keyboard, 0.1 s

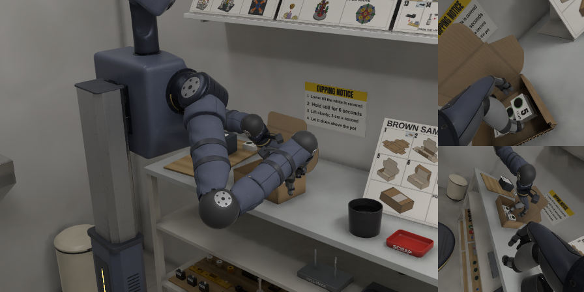R 171 716 1527, 0 99 14, -7 -14 99, 12, tips 16 28 125, 15 66 125, 7 44 74, -10 40 66, -21 39 60. L 169 798 1819, 0 100 0, -76 0 -65, 69, tips 15 -4 124, 24 -88 125, 6 -88 125, -10 -40 65, -22 -40 58. Base. Camera 878, -2 36 93, 100 4 0

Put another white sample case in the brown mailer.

L> a12 r15 w12 q2
